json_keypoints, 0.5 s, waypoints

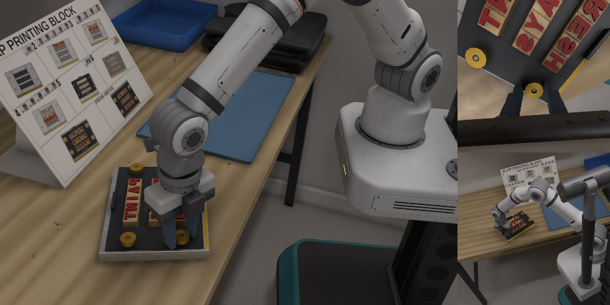R 498 403 43, 0 0 -100, -69 -72 0, 34. Camera 397 988 655, 4 -81 -59, -100 -8 5
{"arm": {"points": [498.3, 403.4, 163.5, 516.9, 422.9, 43.4, 479.4, 383.8, 43.5]}}

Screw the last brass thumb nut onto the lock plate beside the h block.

{"arm": {"points": [497.6, 404.3, 163.9, 488.5, 429.5, 43.9, 506.6, 378.5, 44.0]}}
